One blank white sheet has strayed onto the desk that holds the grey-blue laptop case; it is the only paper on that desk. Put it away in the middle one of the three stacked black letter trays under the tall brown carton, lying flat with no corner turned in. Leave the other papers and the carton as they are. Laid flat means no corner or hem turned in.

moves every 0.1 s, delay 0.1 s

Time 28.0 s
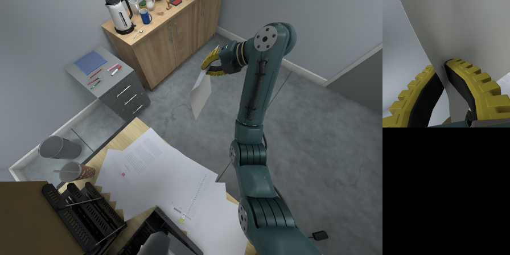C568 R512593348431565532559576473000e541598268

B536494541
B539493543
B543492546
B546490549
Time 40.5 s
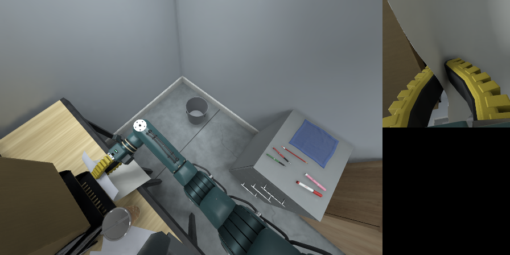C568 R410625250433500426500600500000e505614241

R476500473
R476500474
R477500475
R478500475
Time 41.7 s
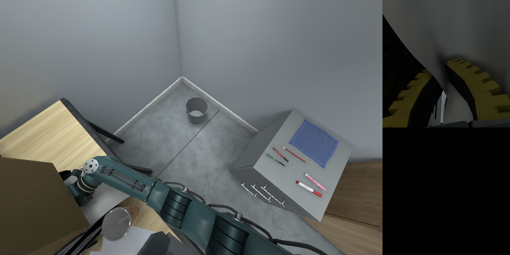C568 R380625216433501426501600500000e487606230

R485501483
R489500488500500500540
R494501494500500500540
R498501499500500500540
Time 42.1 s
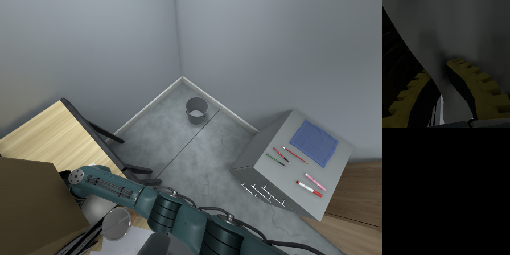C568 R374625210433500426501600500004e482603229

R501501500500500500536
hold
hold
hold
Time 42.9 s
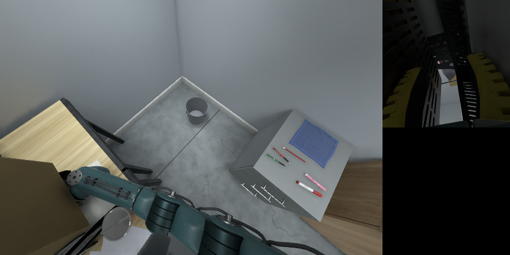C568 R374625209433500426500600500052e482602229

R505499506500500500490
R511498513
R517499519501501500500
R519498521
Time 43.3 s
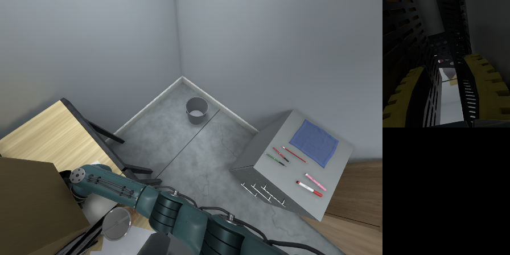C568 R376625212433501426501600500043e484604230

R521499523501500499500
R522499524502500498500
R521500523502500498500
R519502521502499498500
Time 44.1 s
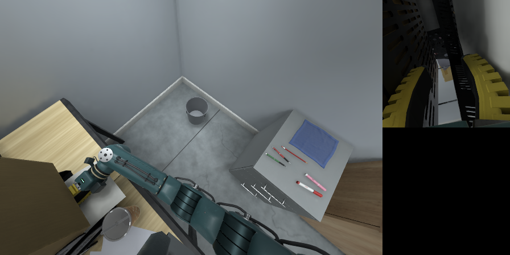C568 R393626231432507427505600505042e497613234

hold
hold
hold
hold
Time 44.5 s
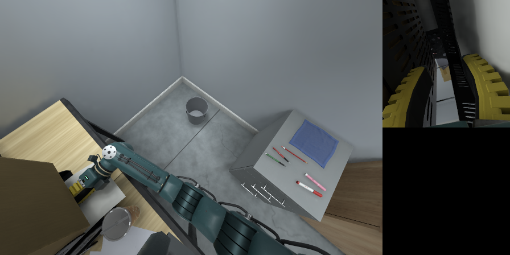C568 R394626232432507427505600505042e498613234

R500501500
R500502500
R500503500
hold
R500501499
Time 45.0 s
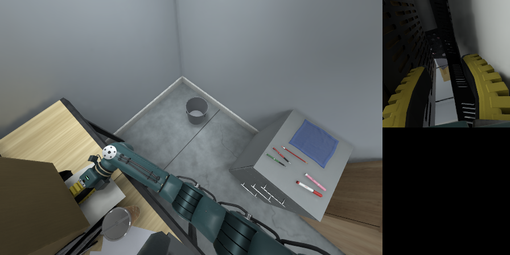C568 R394627232432507427505600505042e498613234

R496501495
R492501490
R487502486
R485502483
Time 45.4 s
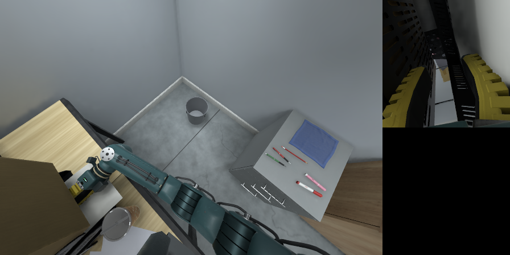C568 R392627229433507427505600505043e497612234

R484502481
R484502481
R484502482
R484502481
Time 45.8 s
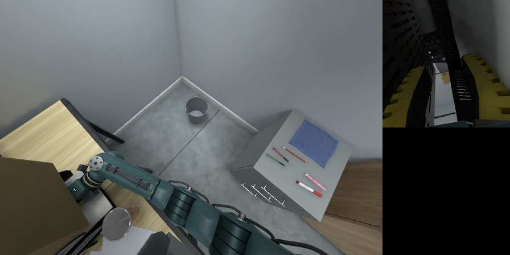C568 R385627222433507426505600505043e492610232

R484502481
R484502482
R487502485
R491502489
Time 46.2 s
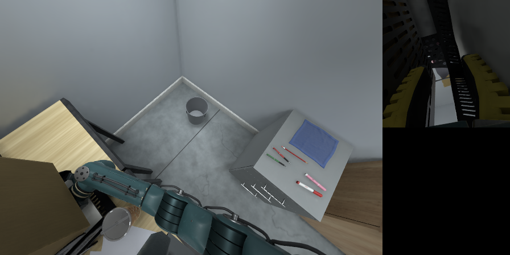C568 R377627214433507426505600505043e486606229

R496503494
hold
R501502500
hold
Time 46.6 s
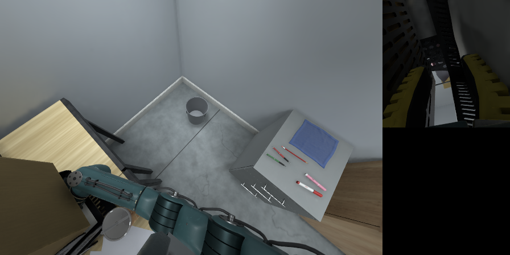C568 R375627211433507427505600505043e484604229

hold
R502498499499500501500
R503494500498500502500
R505492504498500502500
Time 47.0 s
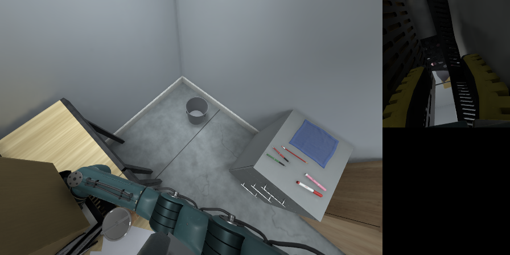C568 R375627211432507427504600505043e484604228

R508493510498500502500
R518498520
R527499529
R531500535
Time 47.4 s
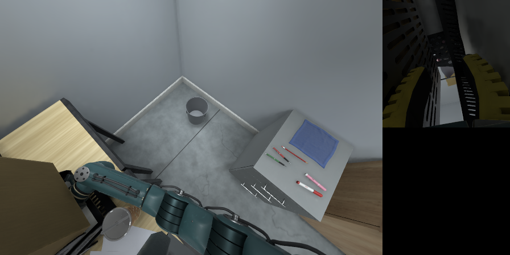C568 R380624215432503426502600502042e488608230

R531499535
R531499534
R531499534
R531500535
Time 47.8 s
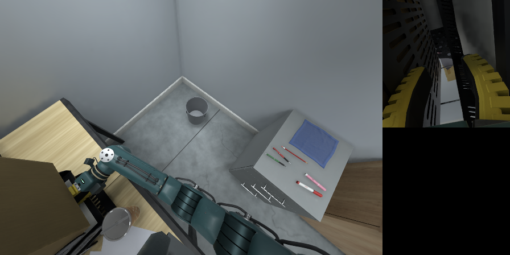C568 R393624231432503427502600502042e498613234

R531499535501499499540
R532498535501499499540
R532498536501500499540
R533498536502500498537
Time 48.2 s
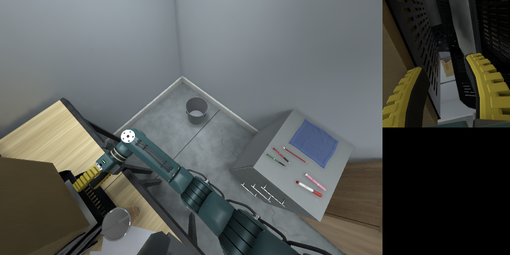C568 R408624246432505427503600503055e505614239

R531497535503499498500
R525497529502499498500
R518497521501499498500
R509499510501500499500
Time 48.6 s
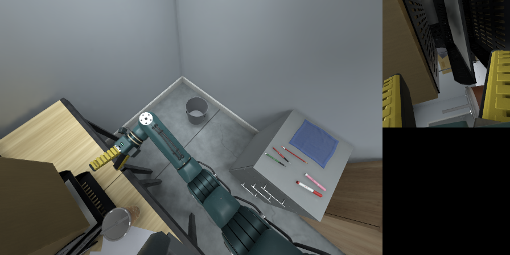C568 R421623261432509427506600507092e510614245

R502499503
hold
R500500500
hold
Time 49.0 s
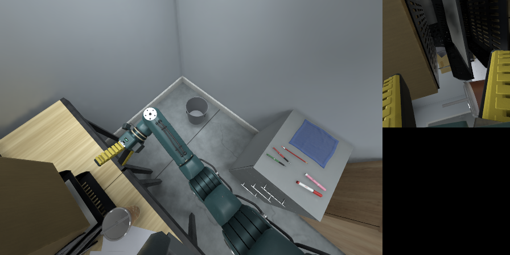C568 R423622263432510427507599508092e510613246

R500500500
hold
hold
hold
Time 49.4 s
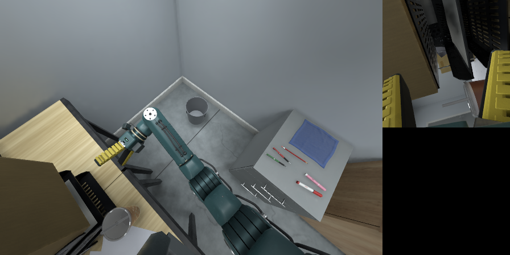C568 R423622263432510427507599508092e510613246

hold
hold
hold
hold
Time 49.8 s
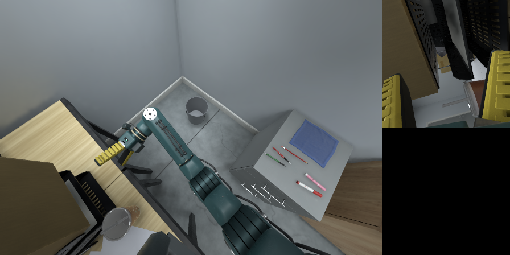C568 R423622263432510427507599508092e510613246

done
